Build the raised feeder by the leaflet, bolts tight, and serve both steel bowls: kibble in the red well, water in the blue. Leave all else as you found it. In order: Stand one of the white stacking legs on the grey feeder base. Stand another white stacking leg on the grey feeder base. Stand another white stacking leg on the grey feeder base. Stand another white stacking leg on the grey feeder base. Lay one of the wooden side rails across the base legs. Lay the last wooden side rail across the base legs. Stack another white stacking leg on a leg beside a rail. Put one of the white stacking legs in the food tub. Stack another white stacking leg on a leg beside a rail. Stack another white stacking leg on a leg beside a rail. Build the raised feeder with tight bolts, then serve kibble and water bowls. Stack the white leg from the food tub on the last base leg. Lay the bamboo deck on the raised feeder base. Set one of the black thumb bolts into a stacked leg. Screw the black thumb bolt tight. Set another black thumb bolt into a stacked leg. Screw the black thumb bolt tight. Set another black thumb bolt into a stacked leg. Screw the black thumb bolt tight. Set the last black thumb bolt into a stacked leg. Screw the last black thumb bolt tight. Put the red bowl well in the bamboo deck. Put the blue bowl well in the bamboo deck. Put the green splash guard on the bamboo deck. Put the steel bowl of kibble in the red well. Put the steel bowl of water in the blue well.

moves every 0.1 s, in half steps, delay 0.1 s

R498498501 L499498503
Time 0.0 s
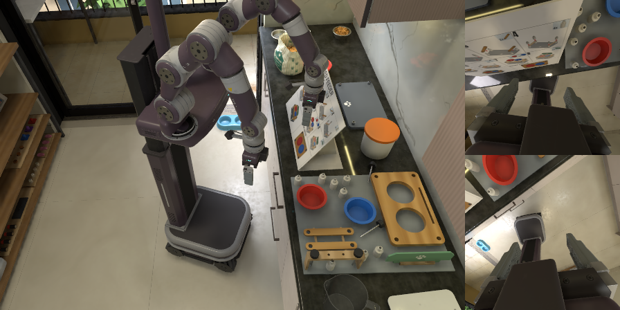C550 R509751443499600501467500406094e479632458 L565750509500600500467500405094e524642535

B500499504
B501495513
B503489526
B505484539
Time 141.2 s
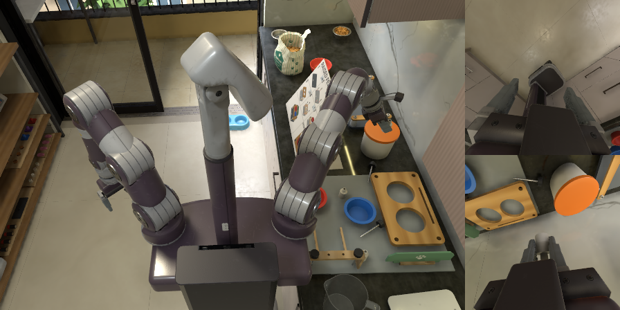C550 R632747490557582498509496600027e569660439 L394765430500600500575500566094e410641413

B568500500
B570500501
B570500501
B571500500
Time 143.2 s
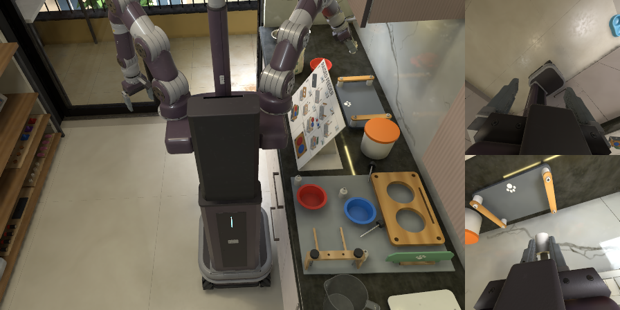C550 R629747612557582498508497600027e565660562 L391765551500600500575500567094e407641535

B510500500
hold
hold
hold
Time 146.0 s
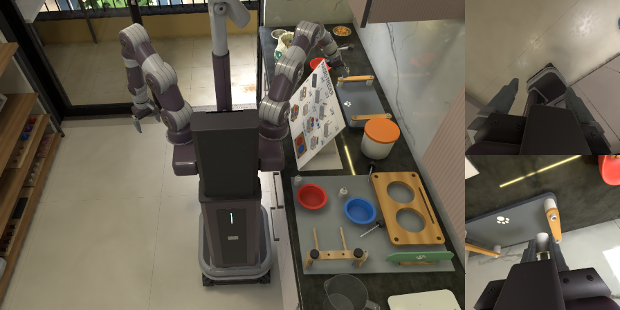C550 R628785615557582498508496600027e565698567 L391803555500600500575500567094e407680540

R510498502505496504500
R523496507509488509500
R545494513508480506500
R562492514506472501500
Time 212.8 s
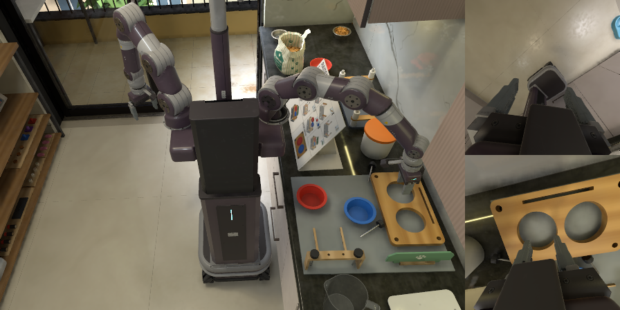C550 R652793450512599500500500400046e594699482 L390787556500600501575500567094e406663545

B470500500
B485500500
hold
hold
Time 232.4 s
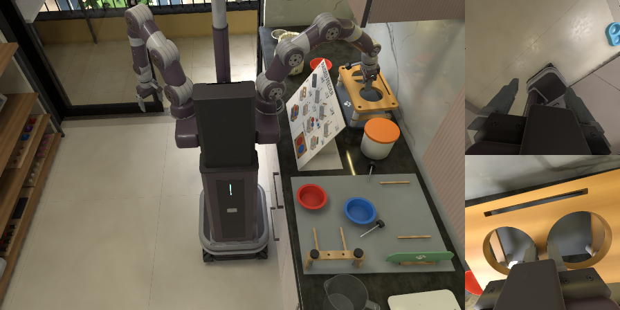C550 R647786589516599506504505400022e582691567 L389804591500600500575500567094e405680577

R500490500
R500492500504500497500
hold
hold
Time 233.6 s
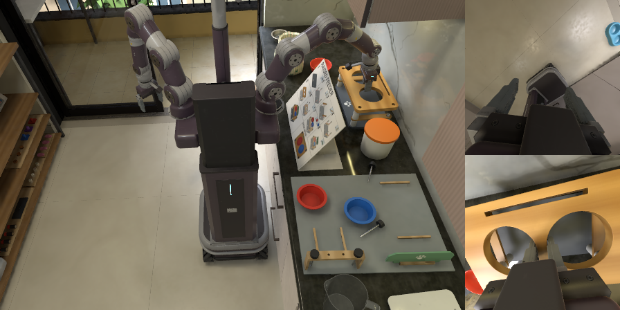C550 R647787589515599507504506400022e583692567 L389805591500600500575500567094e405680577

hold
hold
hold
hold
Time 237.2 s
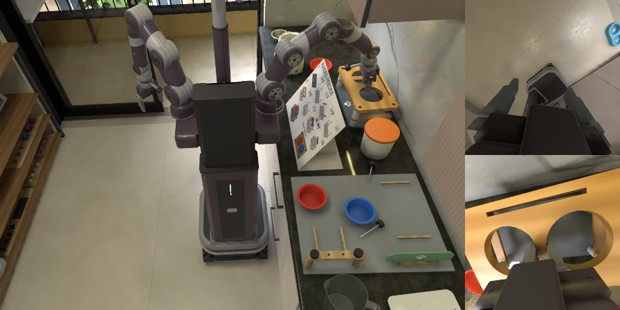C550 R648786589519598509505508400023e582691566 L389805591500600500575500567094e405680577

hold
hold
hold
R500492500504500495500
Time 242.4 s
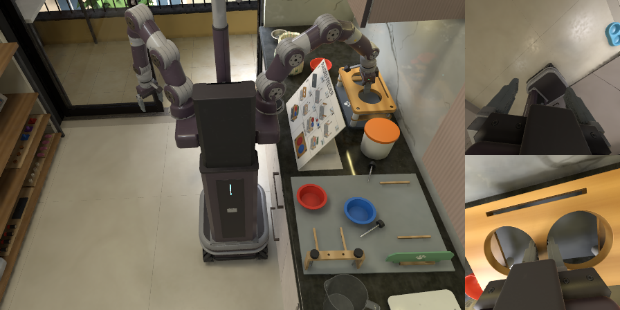C550 R648790590518598507501507400023e583693568 L389804591500600500575500567094e405680577

hold
hold
hold
R498486499
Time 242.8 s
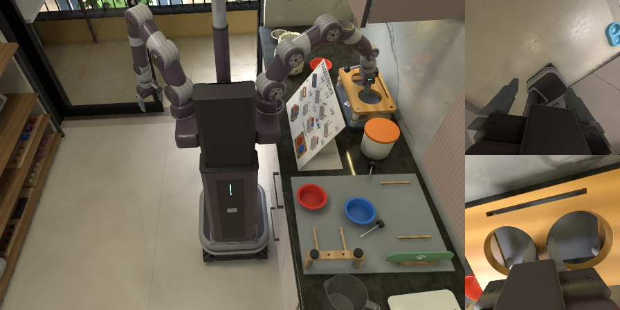C550 R648791590518598507501507400023e584693568 L389804591500600500575500567094e405680577

R498478499
R498474499
R496474498
R496468498
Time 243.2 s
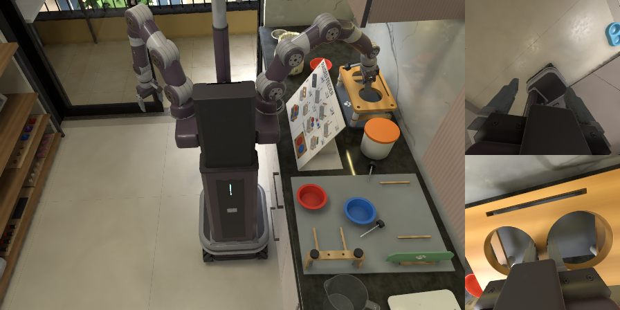C550 R648788590518598507501507400023e583692567 L389804591500600500575500567094e405680577

R498464499
R498462499
R498464499
R496476498
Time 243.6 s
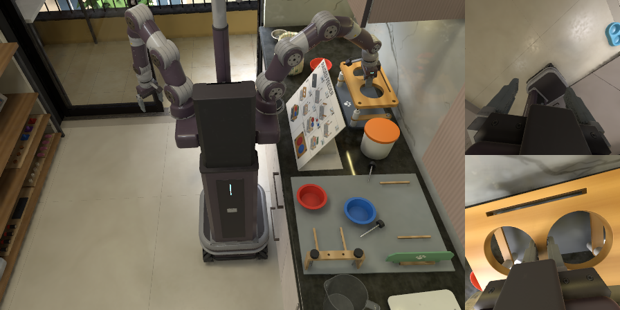C550 R648781590518598507501507400023e581689567 L389804591500600500575500567094e405680577

hold
hold
hold
R492490480
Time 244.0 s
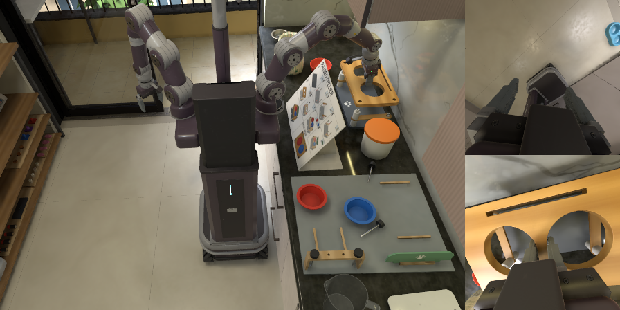C550 R648780590518598507501507400023e580688566 L389804591500600500575500567094e405680577

R485486457
R476480433
R470478419500502500500
R469478412
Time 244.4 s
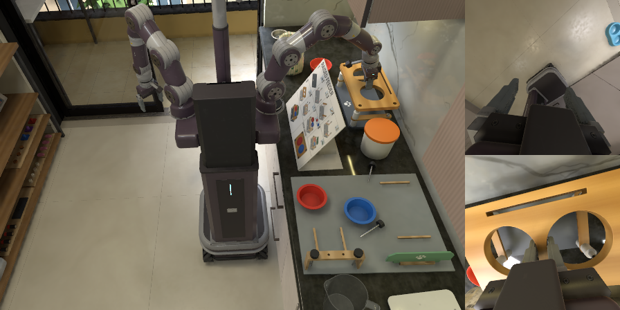C550 R645778580518598508502508400023e577686562 L389804591499600500575500567094e405680577

R469478412497504501500
R471478413
R471478417498504499500
R475482432500504500500
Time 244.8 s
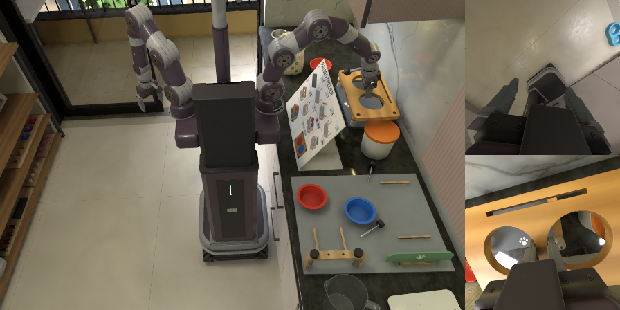C550 R639774562518598507500507400023e570680554 L389804591500600500575500567094e405680577

R480486453499504502500
R490490475
hold
hold
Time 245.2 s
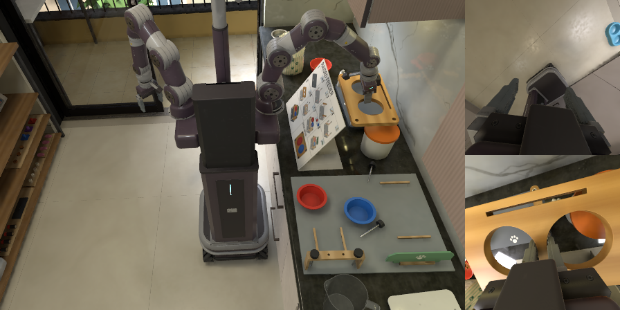C550 R636772553518598507498507400023e567678550 L389804591500600500575500567094e405680577

hold
hold
hold
B497500500
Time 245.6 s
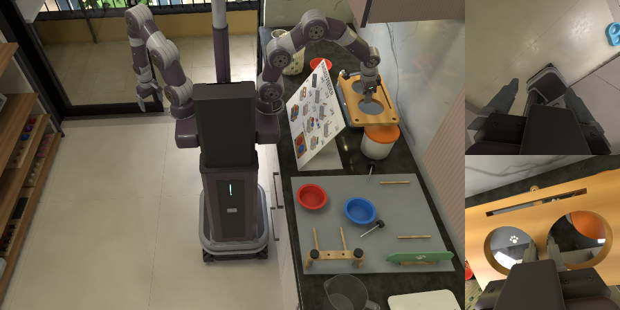C550 R636772554518598507498507400023e567678550 L389804591500600500575500567094e405680577

B487500500
B473500500
B460500500
B449500500
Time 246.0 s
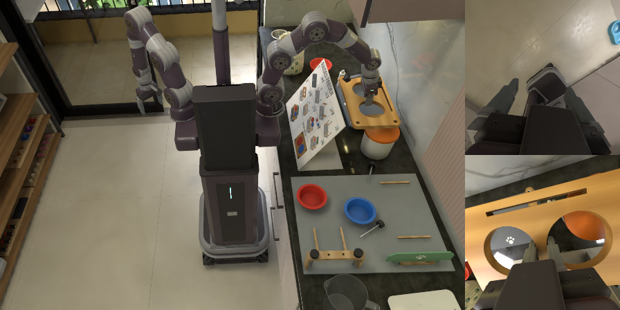C550 R636772547518598506498506400023e567678545 L390805584500600500575501567094e405680571

B442500500
B437500499
B437501499
B441501500
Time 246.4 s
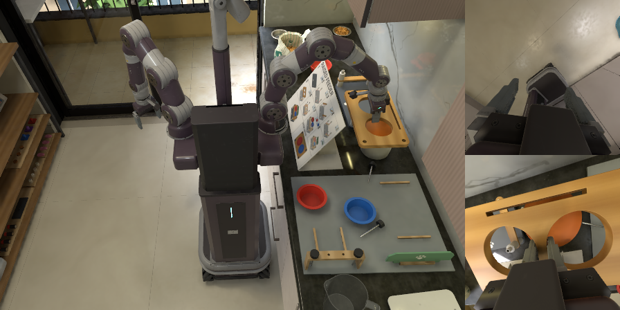C550 R637772521518598507498507400023e568678521 L390804558500600500575500567094e406680548

B448500500
B457500500
B470500500
B484500500
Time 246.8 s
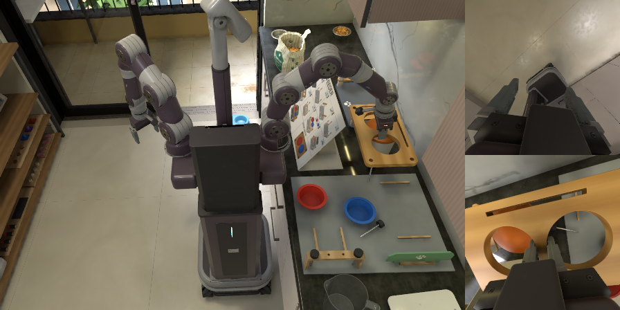C550 R638772499518598507498508400023e568678498 L391804537500600501575500567094e406680525

hold
hold
hold
hold
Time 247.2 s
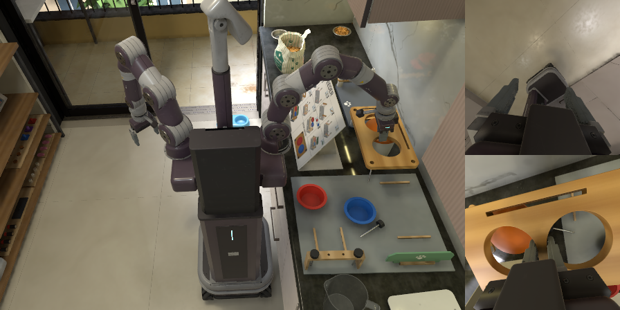C550 R638772499518598506498507400023e568678495 L391805536500600500575500566094e406681522

hold
hold
hold
hold
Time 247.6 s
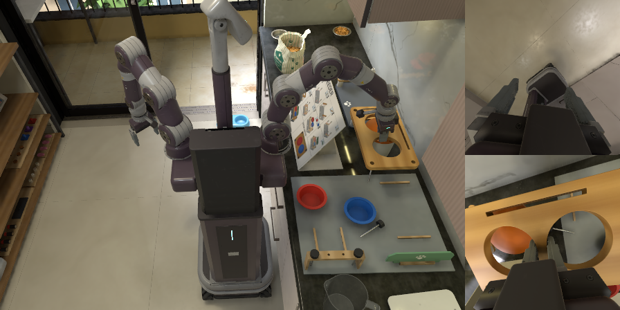C550 R638772498518598507498507400023e568678494 L391804535500600500575500567094e406680521

R503496479
R510500456500502500500
R518502433500504500500
R523502420498506499500
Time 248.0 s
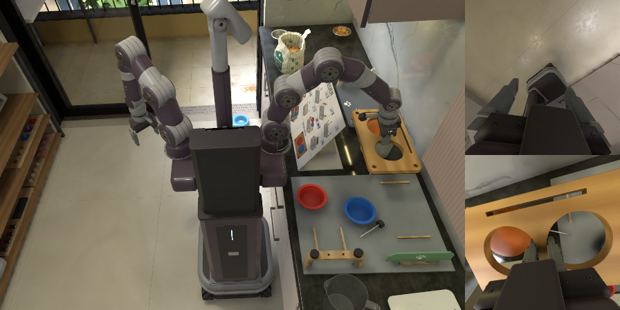C550 R639773492518598507497508400023e570679493 L391805536500600500575500567094e406680522

R525504415
R525504415498504499500
R523504414
R523504414
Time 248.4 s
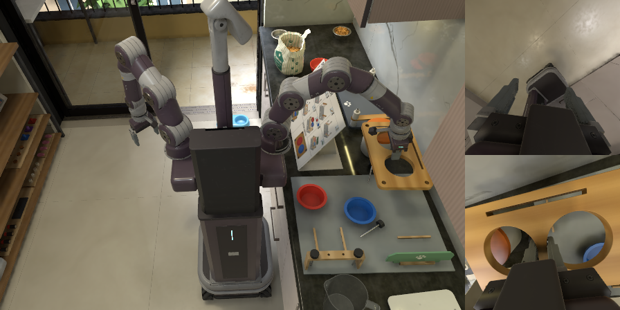C550 R645775474518598506495507400022e575683485 L391804535500600500575500567094e406680521

R523506414
R524510416499500497500
R523522420499498497500
R523534424496498498500
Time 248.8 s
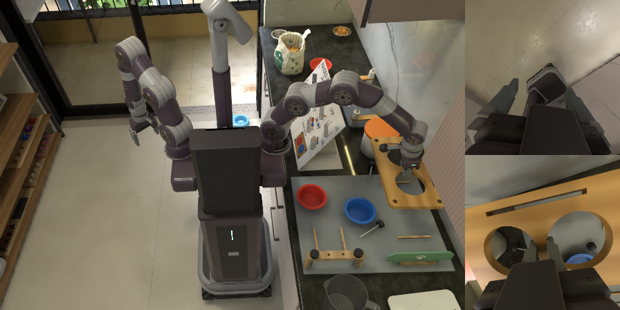C550 R651778457518598507495508400022e581689476 L391804535500600500575500567094e406680521

R518548433496498498500
R516558443
R513566453
R511568459498498499500
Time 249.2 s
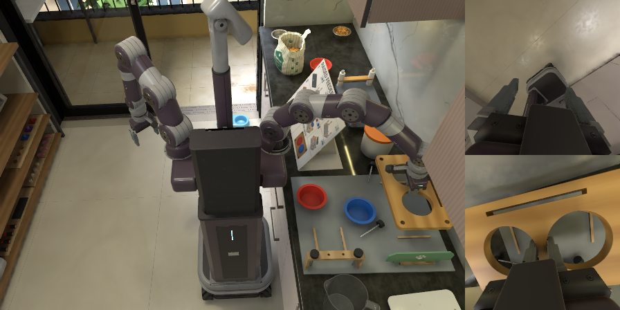C550 R655790443518598506497507400022e588700467 L391804535500600500575500567094e406680521

R508560469
R506542478
R501520489499500497500
hold
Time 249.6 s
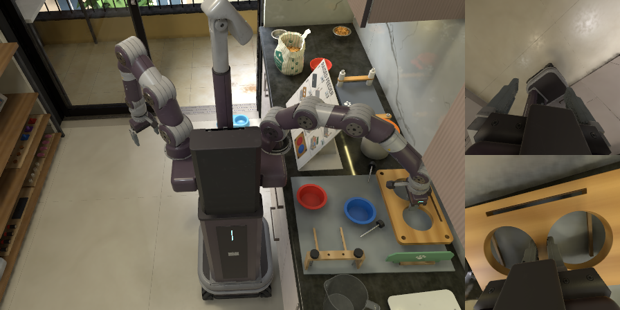C550 R657802437518598506498507400022e593710462 L391804535500600500575500567094e406680522

hold
hold
hold
hold
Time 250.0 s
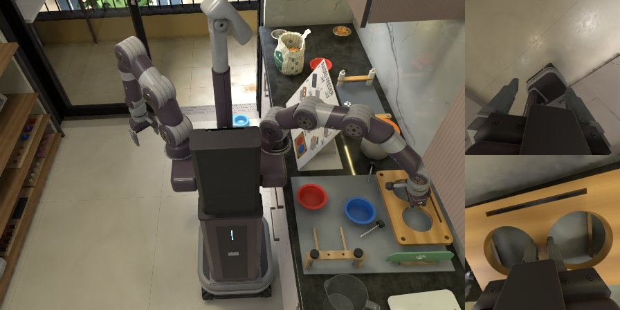C550 R657802437519598506498507400022e593711461 L391804535500600500575500567094e406680521

R498494504
hold
R498492504
hold
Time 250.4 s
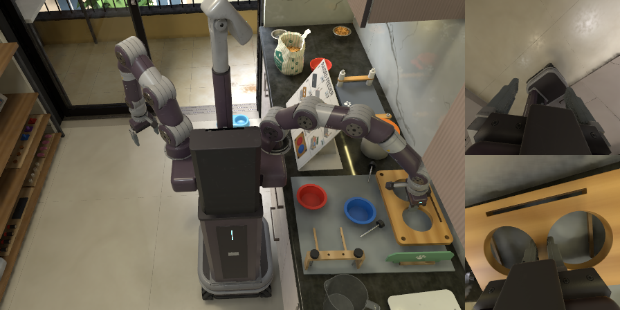C550 R657802437519598506498507400022e593711462 L391804535499600500575500567094e406680522

hold
hold
R497510501
R497524501
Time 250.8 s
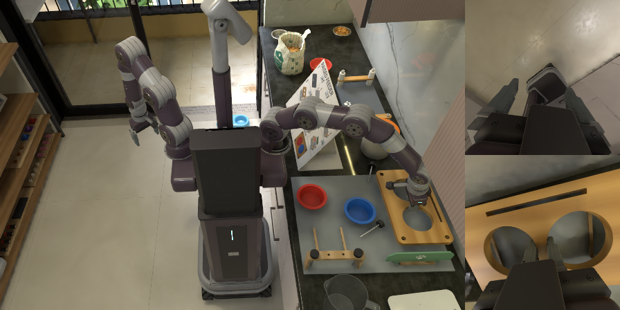C550 R657802437519598506498507400022e593711462 L391804535500600500575500567094e406680522

R497530501
R497526501500500500500
R496520500
R496512500
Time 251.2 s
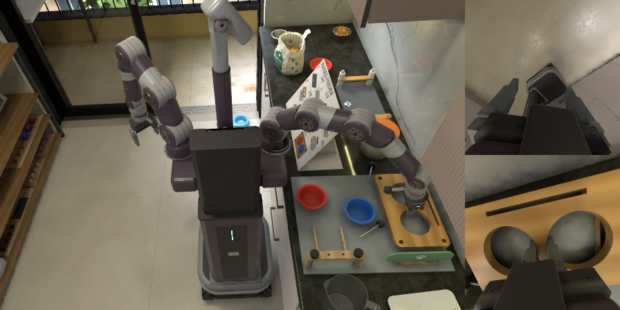C550 R657809437519598506498507400022e594715461 L391804535500600500575500567094e406680522

R496504503
hold
hold
hold
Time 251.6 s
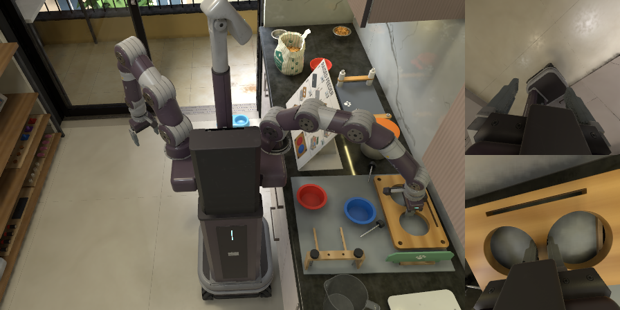C550 R657811437518598506498506400022e595716461 L391804535500600500575500567094e406680522

R499500502500500500524
R496494503
R493474501
R487452498
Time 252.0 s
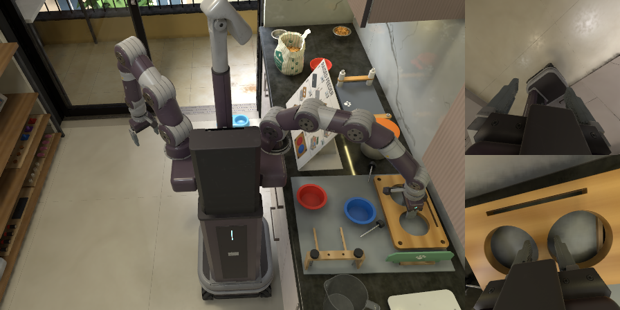C550 R657810437518598506499506400046e595716461 L391804535500600500575500567094e406680522

R479436499500506500500
R467430500500512500500
R455432501500524500500
R446436501500534500500
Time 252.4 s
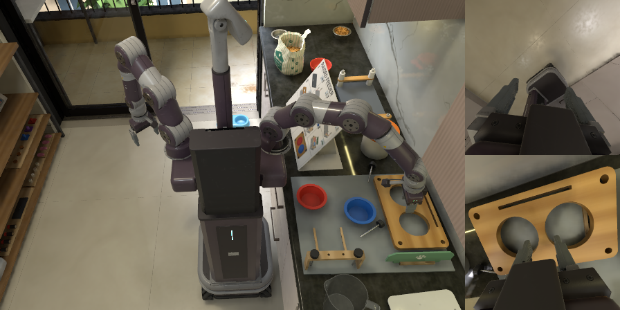C550 R652797436519598505492506400046e590706462 L391804535499600500575500567094e406680522

R441436503502538501500
R440436505502540501500
R441436516500536500500
R449436533500530500500
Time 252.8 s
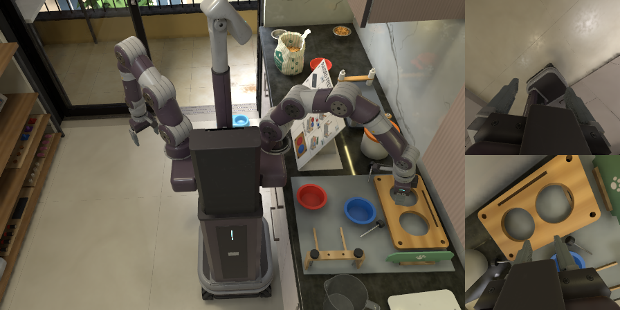C550 R640784437521598499465507406046e579692467 L391804535499600500575500567094e406680522

R467442564
R487452593502500501500
R497458609500490500500
R502460612500486500500
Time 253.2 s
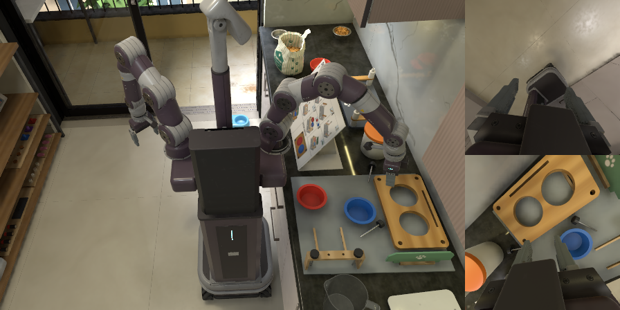C550 R634773451521598497458507409046e569681476 L391805535500600500575500567094e406680521

R500460611500484500500
R500458611503482499500
R500458611503482499500
R500458611503482499500
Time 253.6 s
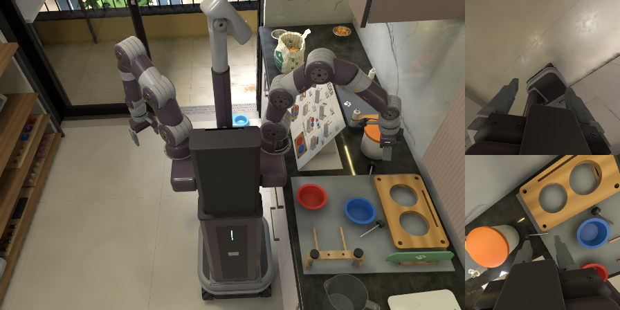C550 R634764474522597499469506405046e562676487 L391805535500600500575500567094e406680522

R500460611502482501500
R500458611503482499500
R502458612503482499500
R500458611501482498500
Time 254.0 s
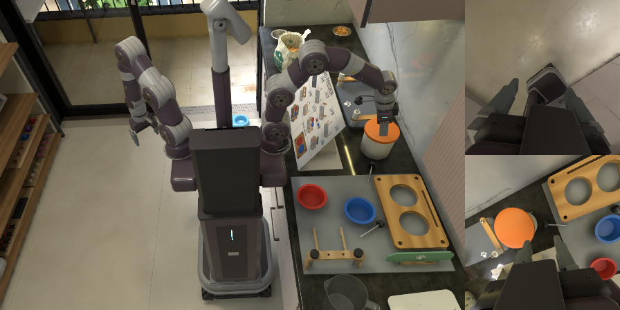C550 R634756497523597502481506402046e557673494 L391805535500600500575500567094e406680522

R496460611501482498500
R486462609503480499500
R460470598503474499500
R432478587502470501500
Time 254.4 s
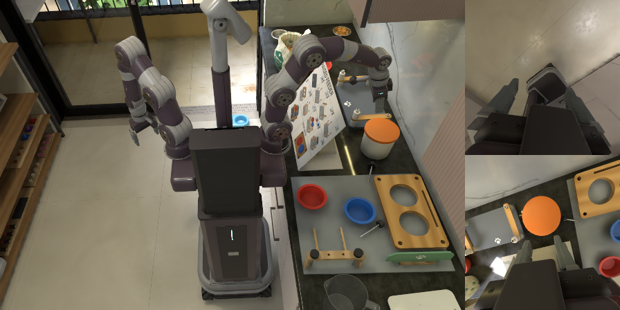C550 R632748520524597505495506400046e554672500 L391805536500600500575500567094e406680522

R414482579502468501500
R409486574502466501500e447478495 Le501500498
R409488574502464501500e452478493 Le502500496
R409488574503462504500
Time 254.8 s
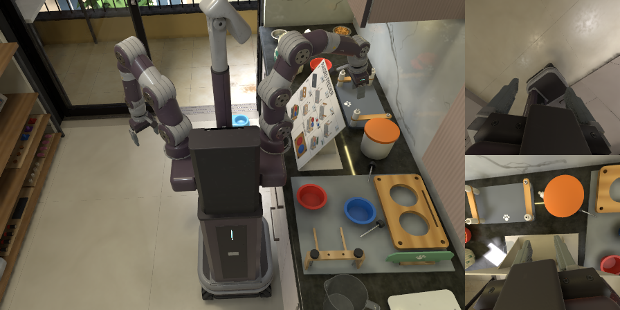C550 R614744536523597510518506402046e543668500 L391805536500600500575500567094e407681521

R409488574503460504500
R408488572501460503500
R410500564501466503500
R415516553501478503500
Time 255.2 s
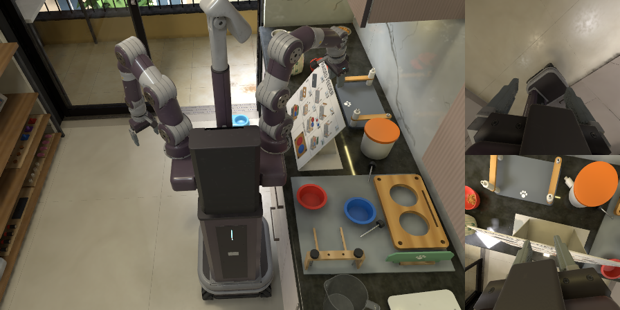C550 R595742551519597516544506410046e535666498 L391805536500600500575500567094e407681521

R426542529502502501500
R437568506504526502500
R443580495504536502500
R446578492504536502500
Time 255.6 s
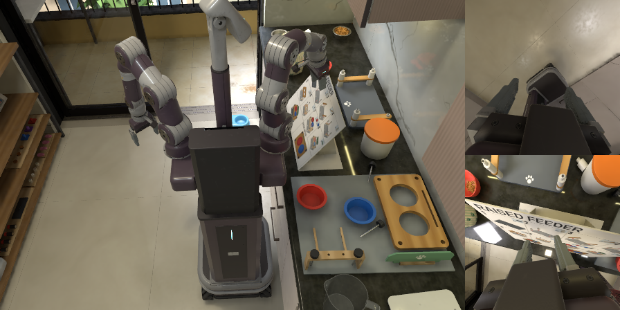C550 R580753555520597515538506408046e532667495 L391805536500600500575500567094e407681521

R459560494502528501500
R472540493502520501500
R486520496
hold
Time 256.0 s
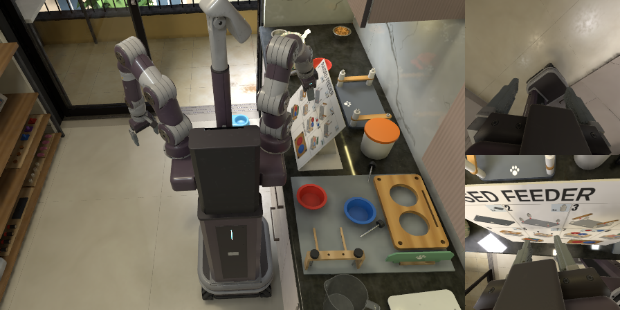C550 R572764554523597511520507402046e533668497 L391805536500600500575500567094e407681521

R500500500
R500500500
hold
B507500500
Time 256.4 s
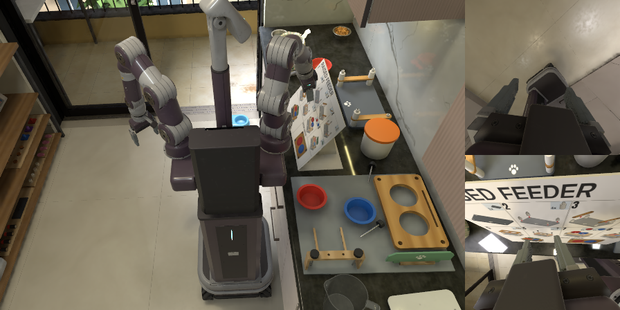C550 R572764554523597512520507402046e533668497 L391805536500600500575500567094e407681521

B519500500
B533500500
B545500500
B554499500
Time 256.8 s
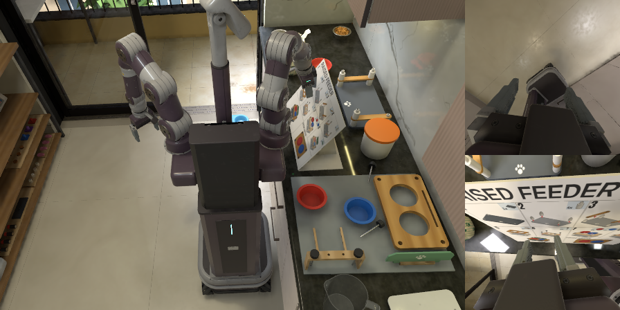C550 R572764562523597512520508402046e533668504 L390804544500600501575500567094e406681529

B560499500
B564500500
B564500500
B560499500
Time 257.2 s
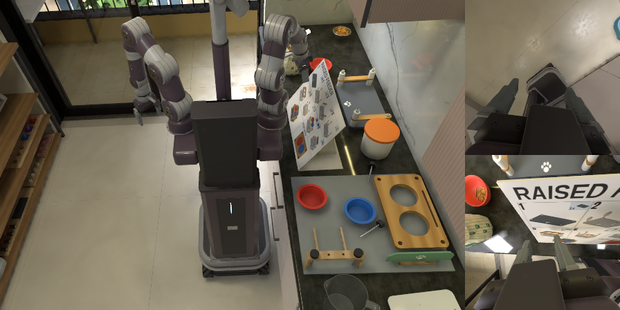C550 R571764589523597512520507402046e532668528 L390804571500600500575500567094e406681553

B553499500
B545500500
B534500500
B520500500
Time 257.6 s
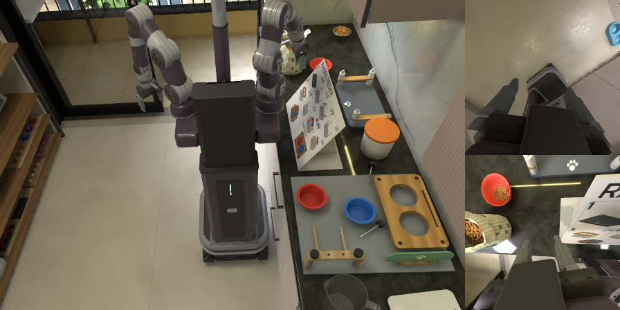C550 R571765611523597511520507402046e532668551 L389805593500600500575500567094e405681576

hold
hold
hold
hold
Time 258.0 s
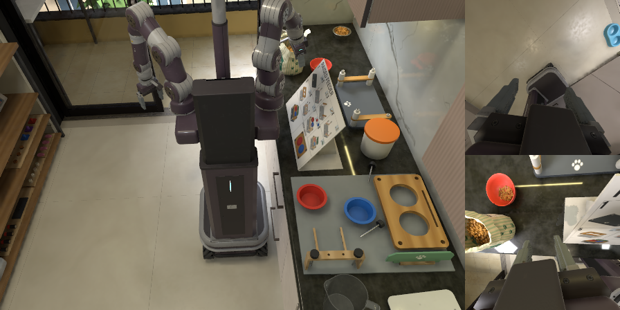C550 R570764613523597512520507402046e531668556 L389804595500600500575500567094e405680581

hold
hold
hold
hold
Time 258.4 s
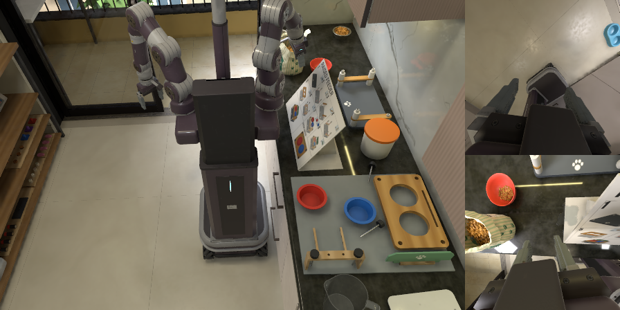C550 R570765614523597512520507402046e532668557 L389805596500600500575500567094e405681581

hold
hold
hold
R500492500e500494500 L500492500e500494500
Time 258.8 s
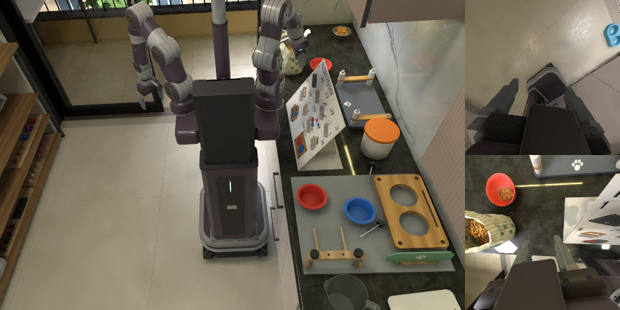C550 R570764613523597512520507402046e532668557 L389805595500600500575500567094e405681581

R501478498e500480500 L501478498e500480500
R501462498e500464500 L501462498e501464498
R501450498e499456497 L501450498e504452495
R500446500e498454495 L500444500e507448494
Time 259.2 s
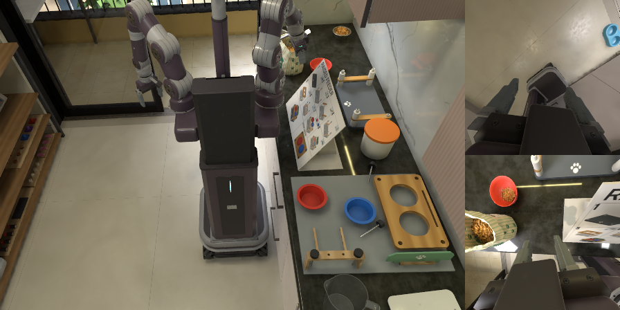C550 R570759613523597512520507402046e531664556 L389799595500600500575500567094e406676581

R502450501e499456497 L500450500e504452497
R501456498e500458500 L500456500e500458500
R501460498e502458501 L501460498e499460502
R500460500e501458503 L501460498e498460504
